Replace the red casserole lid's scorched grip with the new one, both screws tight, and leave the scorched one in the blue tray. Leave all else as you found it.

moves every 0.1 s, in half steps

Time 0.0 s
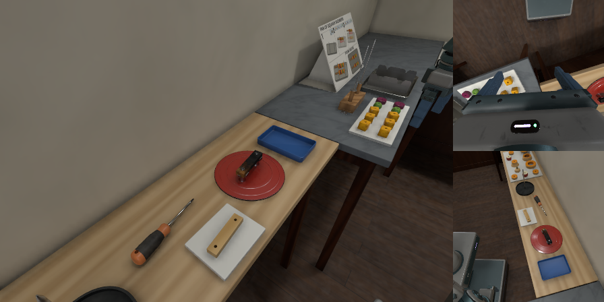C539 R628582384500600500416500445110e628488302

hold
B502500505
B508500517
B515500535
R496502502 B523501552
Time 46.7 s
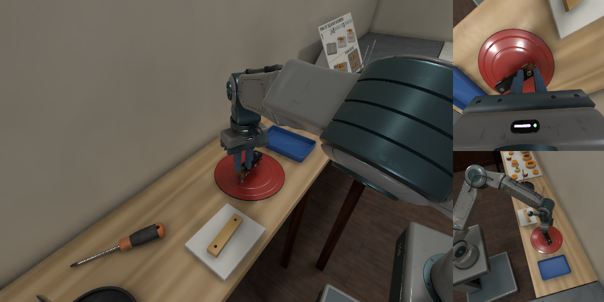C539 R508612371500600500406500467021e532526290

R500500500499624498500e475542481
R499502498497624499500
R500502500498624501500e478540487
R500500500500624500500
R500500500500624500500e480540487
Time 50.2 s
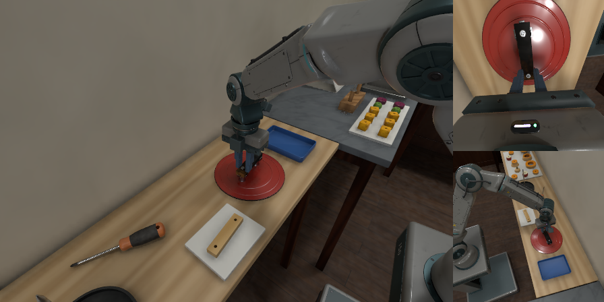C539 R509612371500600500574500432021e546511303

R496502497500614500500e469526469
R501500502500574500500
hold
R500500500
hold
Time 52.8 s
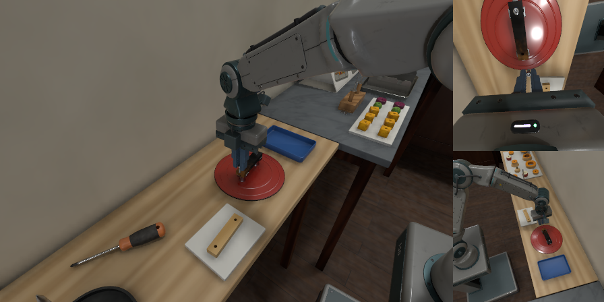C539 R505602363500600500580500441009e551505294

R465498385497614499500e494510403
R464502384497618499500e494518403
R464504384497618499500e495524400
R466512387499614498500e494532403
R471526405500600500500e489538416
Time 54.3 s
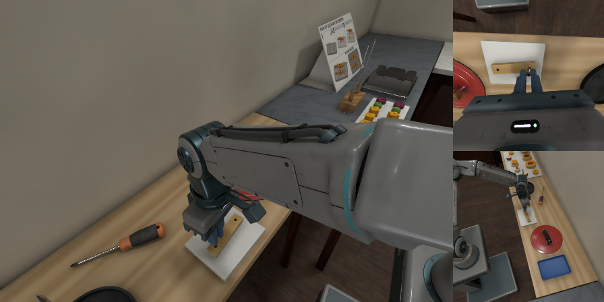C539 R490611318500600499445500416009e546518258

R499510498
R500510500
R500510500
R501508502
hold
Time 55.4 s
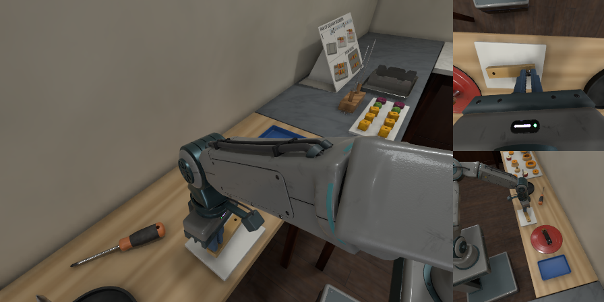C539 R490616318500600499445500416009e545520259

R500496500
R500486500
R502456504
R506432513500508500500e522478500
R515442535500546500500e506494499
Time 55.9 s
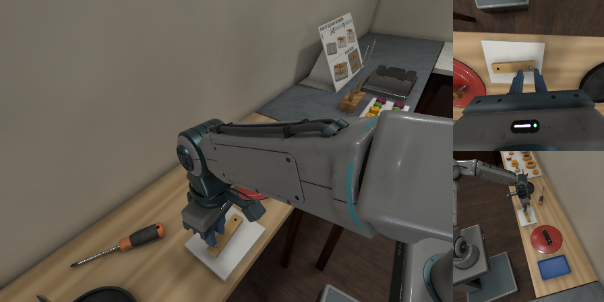C539 R490610318500600500445500417021e547517259

R521470552500586500500e485514501
R525492564499608498500e471528505
R529498566499612498500e466534508
R529498566499614498500e463536512
R526498565500614500500e463536516
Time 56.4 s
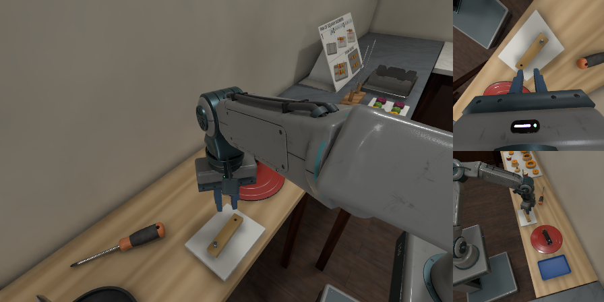C539 R496604333500600499401500483021e541523261

R526500565502612499500e463538521
R528502564499612498500e464538527
R526500565500614500500e462538532
R527500567500614500500e464538536
R526500565500612500500e466538539
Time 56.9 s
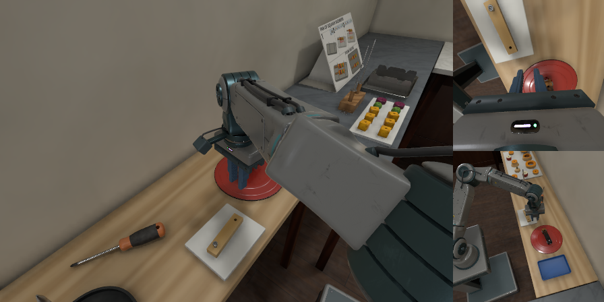C539 R504604352500600500444500583021e531533268

R528500564499612498500e469538545
R527500567499612498500e470536548
R527500567500612500500e472536552
R526500565500614500500e475538553
R528500564500614500500e480534555
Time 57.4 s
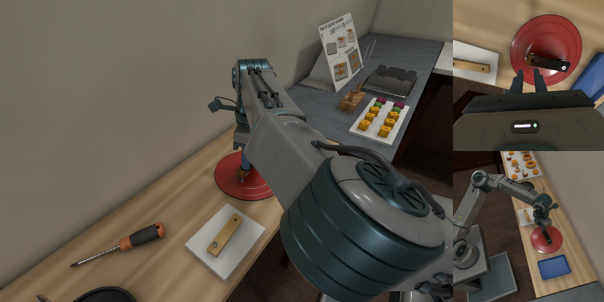C539 R511604369500600500541500591021e524543281

R528500564500612500500e483532560
R527502567500610500500e486530561
R526508565499598498500e489528563
R525510559499580498500e494524559
R516508537500548500500
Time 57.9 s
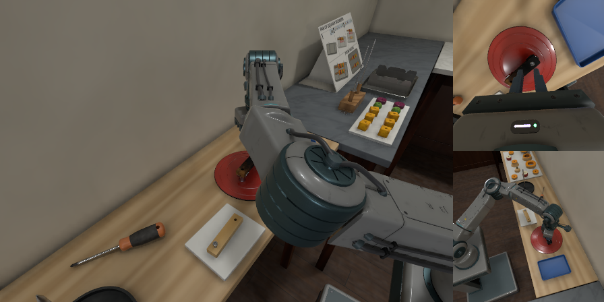C539 R518605384500600499596500529021e520551297

hold
hold
hold
R503516501
R503530501
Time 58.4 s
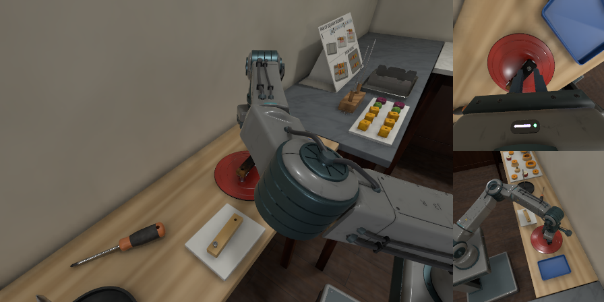C539 R519607387500600500599500516021e520552299

R503532501
R500524500
R500512500
hold
hold
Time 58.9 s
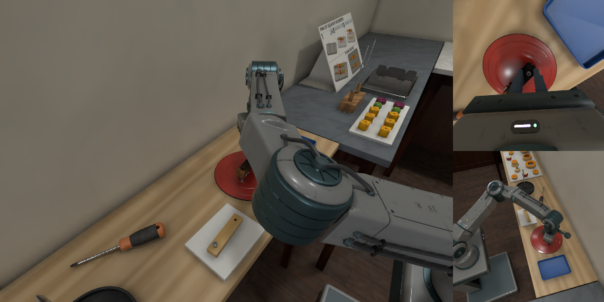C539 R520612387500600500599500516021e519554299

R500500500502450499479e501496497
R500500500502400499500
R500500500500378500500e508474498
R500500500500376500500
R502500499500376500500e510472502
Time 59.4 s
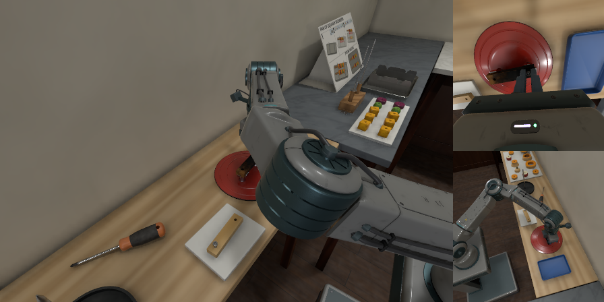C539 R519612387501600500558499581010e521549298

R502500499500376500500
R502500499500376500500e513470503
R502500499500376500500
R503500501500376500500e514468506
R503500501500376500500
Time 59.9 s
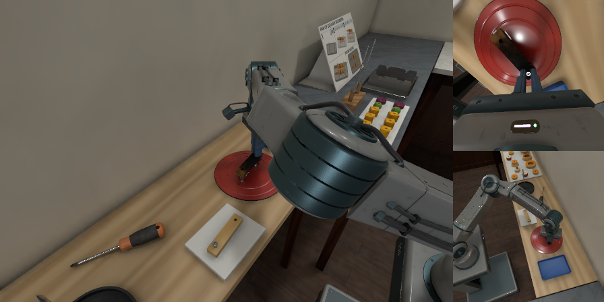C539 R519612387500600500452500588010e524540299

R503500501500378500500e517466507
R503500501500378500500
R501500502500376500500e521464510
R501500502500376500500
R501500502500376500500e524464513
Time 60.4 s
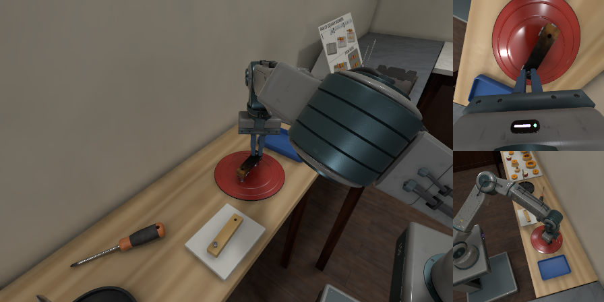C539 R519612387500600500400500506010e530531302

R501500502500376500500
R501500502500376500500e527464513
R501500502501376502500
R501500502501376502500e529466517
R501500502500376500500
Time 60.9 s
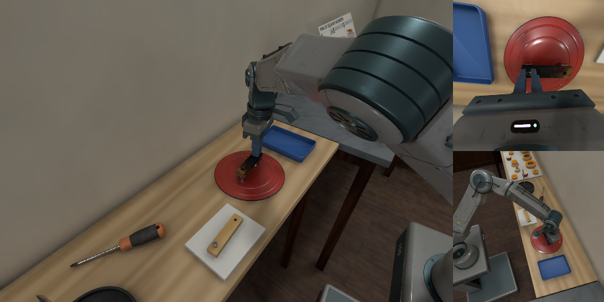C539 R519612387500600500461500408010e537521306

R501500502502376499500
R501500502502378499500e532470520
R503500501500378500500
R503500501500376500500e531476522
R503500501500376500500
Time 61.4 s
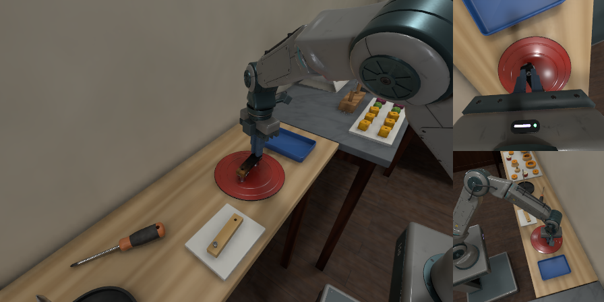C539 R519612387500600500566500425010e546513312

R503500501500376500500e531478522
R503500501500376500500
R503500501500394500511e538478530
R503500501500476500500
R500498500500566500500
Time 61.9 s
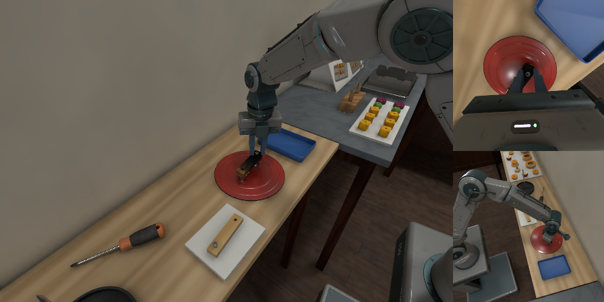C539 R520612387500600500600500505021e554508318

R498500496500614500500
R499500498500624500500e468520476
R501500502500624500500
R498502501500624500500e465526475
R500500500500624500500
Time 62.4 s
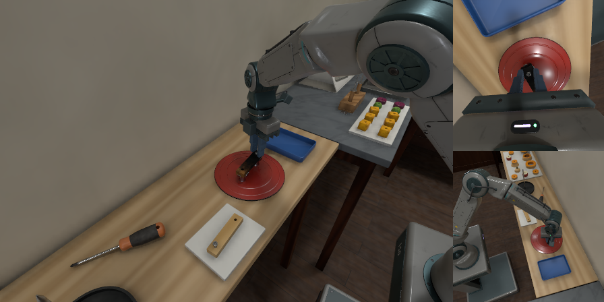C539 R520612387500600500557500418021e546513312

R500500500498624501500e465528475
R500500500500624500500
R499502498500624500500e463534476
R499502498500624500500
R500500500500624500500e469536482
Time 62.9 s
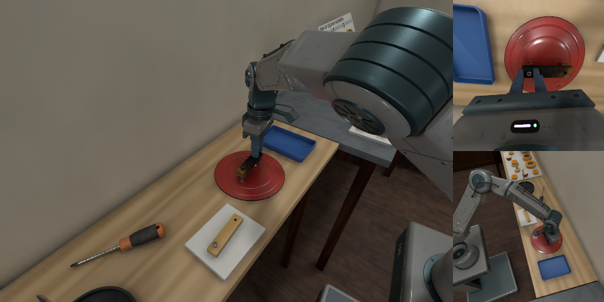C539 R520612387500600500441500420021e537521306

R501500502498624501500
R500500500498624501500e470538484
R500500500500624500500
R499502498500622500500e472540485
R500502500500622500500
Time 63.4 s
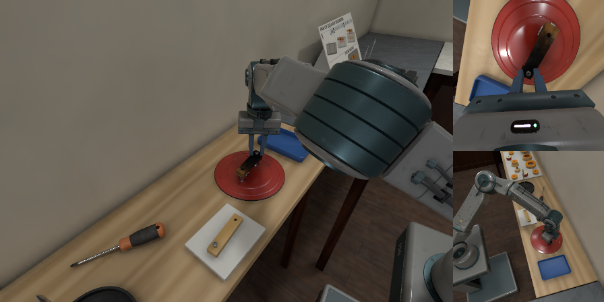C539 R519612387500600500402500519021e530531301

R501500502498624501500e478540491
R500500500498624501500
R500500500500624500500e479540493
R500500500500624500500
R500502500500624500500e482538496
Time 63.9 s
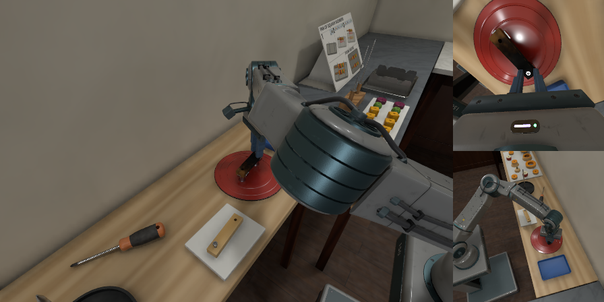C539 R520612387500600500474500597021e524541299

R500500500498624501500
R500500500498624501500e486536498
R500500500500624500500
R499502498499622498500e487534497
R499500498500622500500
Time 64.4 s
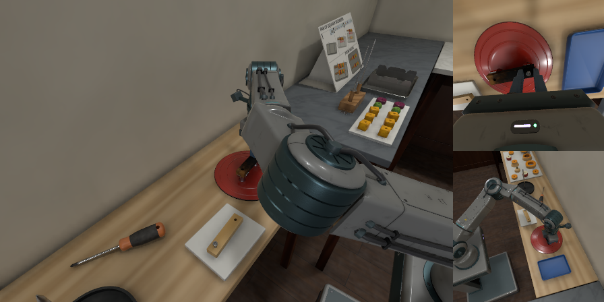C539 R520612387500600500568500573021e521549298

R500500500500616500500e491528500
R500500500498576501500
hold
R501500502500504500500
hold
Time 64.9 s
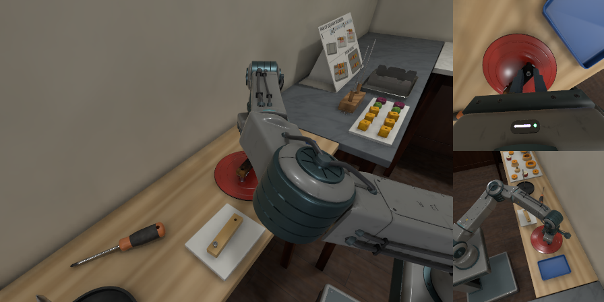C539 R520612387500600500599500515021e520553299

R500500500500492500479
R500500500500450500500e503490501
R500500500500404500500
R500500500500380500500e509474500
R500500500501376502500
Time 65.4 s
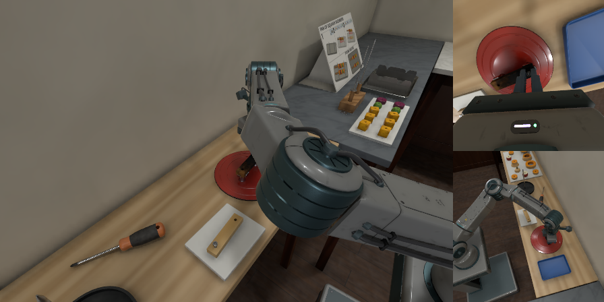C539 R520612387500600500582500557010e521549299

R500500500501376502500e511472499
R502500499500376500500
R502500499500376500500e513468503
R502500499500376500500
R503500501500376500500e516466505
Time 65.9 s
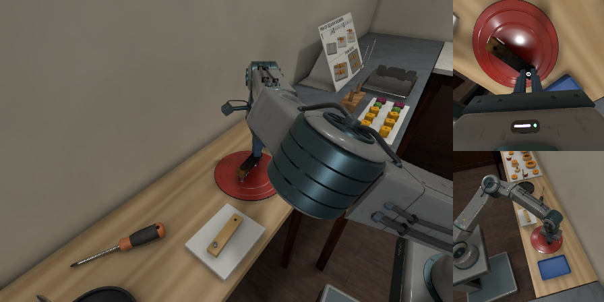C539 R519612387500600500473500596010e524540299

R503500501500376500500
R503500501500378500500e520466508
R503500501500378500500
R501500502500376500500e522464509
R501500502500376500500
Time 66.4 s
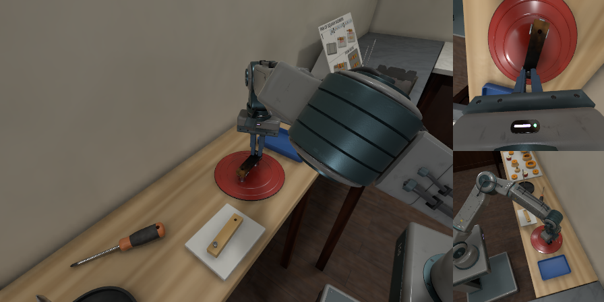C539 R519612387500600500402500517010e530531302

R501500502500376500500e524464513
R501500502501376502500
R501500502501376502500e528464515
R503500501500376500500
R503500501502376499500
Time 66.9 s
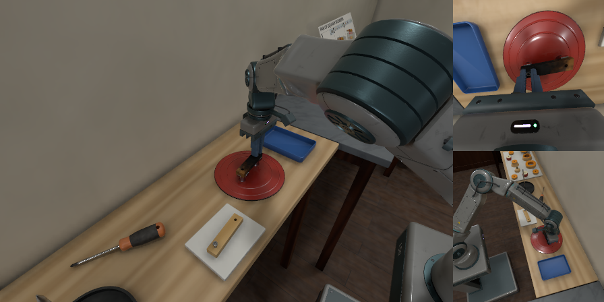C539 R519612387500600500442500419010e537521306

R503500501502376499500e532468520
R503500501500378500500
R503500501500378500500e529474523
R503500501500376500500
R503500501502376499500
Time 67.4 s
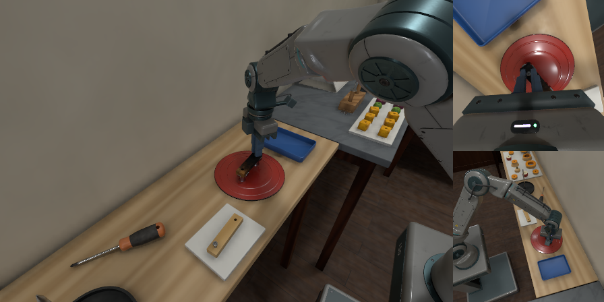C539 R519612387500600500548500412010e546513312

R503500501502376499500e531480522
R503500501500376500500
R504500503500376500500
R504500503500394500511
R504500503500476500500
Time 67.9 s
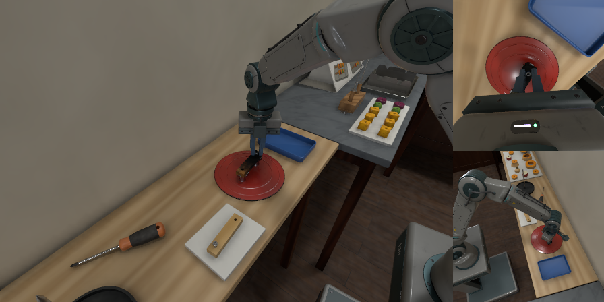C539 R520612387500600500600500501021e555508319

R500498500500566500500
R498500496500614500500e470516475
R499500498500624500500
R500502500500626500500e464522473
R500500500500624500500
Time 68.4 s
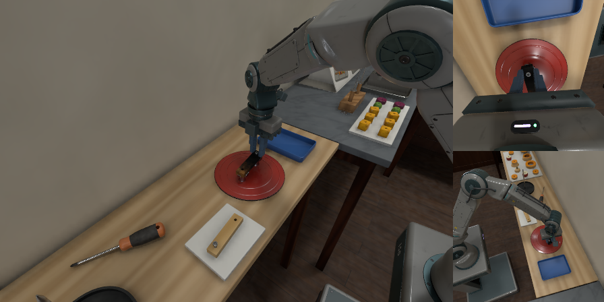C539 R520612387500600501565500424021e549511314

R499500498498624501500e463526476
R500500500498624501500
R500502500500624500500e463532476
R500500500500624500500
R499500498500624500500e467534479
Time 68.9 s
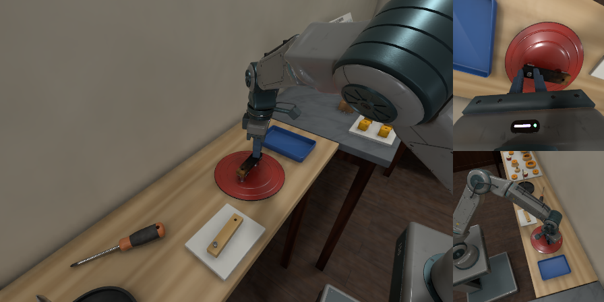C539 R520612387500600501460501408021e540518307

R500500500498624501500
R498502501498622501500e467540483
R500500500498622501500
R500500500499624498500e470540484
R500500500499624498500
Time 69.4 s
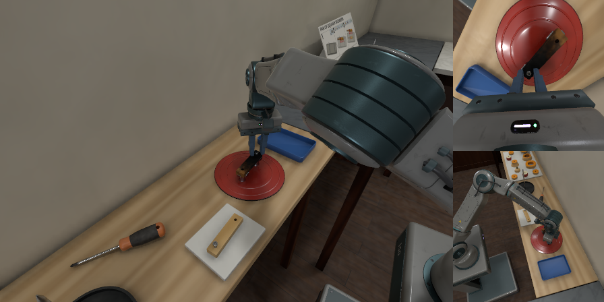C539 R520612387500600500401500485021e532528303

R500502500500624500500e473540487
R500502500500624500500
R500500500500624500500e477540489
R500500500498624501500
R500500500498624501500e481538494
